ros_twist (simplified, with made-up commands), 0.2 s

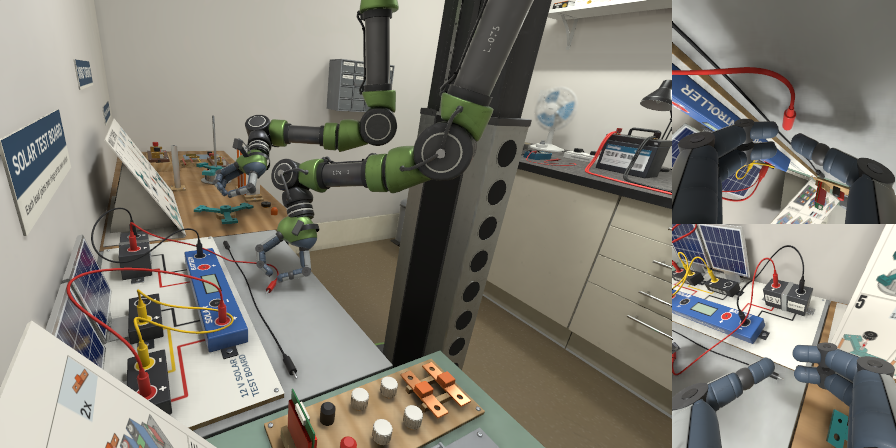R 438 -252 136, 73 30 -61, 43 -90 7, 17, tips 0 -18 130, 12 17 131, -12 17 130. L 397 14 27, 60 30 -74, -72 60 -34, 13, tips 0 16 130, 12 -14 130, -12 -14 131. Base. Camera 608 632 421, -46 -80 -37, -88 47 8

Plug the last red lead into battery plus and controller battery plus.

right_twist: {linear: {x: 0.000, y: 0.000, z: 0.000}, angular: {x: 0.00, y: 0.00, z: 0.00}}
right_gripper: {position: 0.018}
right_thumb: {thumb_x: 0.000, thumb_y: 0.000, thumb_z: 0.000}
right_index: {index_x: 0.000, index_y: 0.000, index_z: 0.000}
right_middle: {middle_x: 0.000, middle_y: 0.000, middle_z: 0.000}
left_twist: {linear: {x: -0.003, y: -0.002, z: -0.049}, angular: {x: 0.00, y: 0.00, z: 0.00}}
left_gripper: {position: 0.013}
left_thumb: {thumb_x: 0.000, thumb_y: 0.000, thumb_z: 0.000}
left_index: {index_x: 0.000, index_y: 0.000, index_z: 0.000}
left_middle: {middle_x: 0.000, middle_y: 0.000, middle_z: 0.000}
cmd_vel: {linear: {x: 0.000, y: 0.000}, angular: {z: 0.00}}
